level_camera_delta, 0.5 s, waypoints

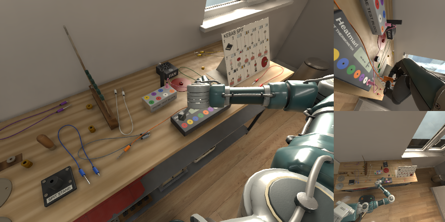R 185 455 491, 73 61 32, -42 3 91, 2, tips 18 34 107, 18 56 108, 7 45 63, -10 43 56, -22 42 50. Base. Camera 594, 0 76 65, 100 0 0

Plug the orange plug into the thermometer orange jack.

R515556490504502499498t501507497i501493496r500500500l501499500 B500500500
